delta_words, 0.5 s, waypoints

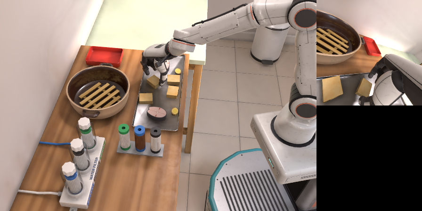R -9 1003 1067, 0 100 1, -68 -1 73, 42, tips 22 23 177, 22 110 178, 9 62 106, -14 57 94, -30 55 85. Base. Camera 1048, 1 74 67, 100 -1 0

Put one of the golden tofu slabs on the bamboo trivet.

R down 23 tipaway 0 close 1i500500500m500500500r500500500l500500500 B500500500
